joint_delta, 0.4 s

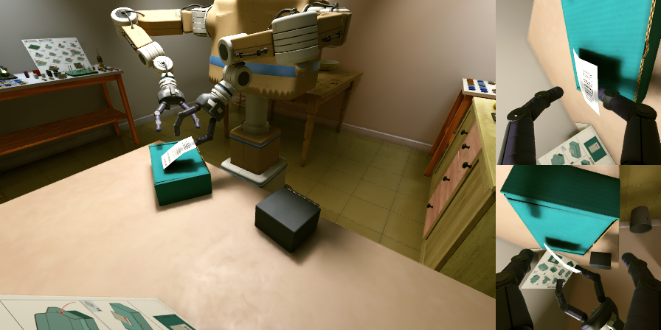R joints 92 43 -122 128 -13 -26 -10, 368 -74 140, 36 65 -67, -92 38 -12, 119, tips 0 -68 146, 0 67 147. L joints 89 11 -102 119 -75 -55 162, 436 52 160, 69 -26 -67, -54 42 -72, 41, tips 0 29 145, 0 -28 146. Torso joints 546. Base. Camera 819 564 465, -67 -50 -54, -60 80 2

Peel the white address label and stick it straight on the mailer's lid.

R461530480499563540375502t500499500i500501500 L511375482433411515619499t500500500i500499500 B500500500
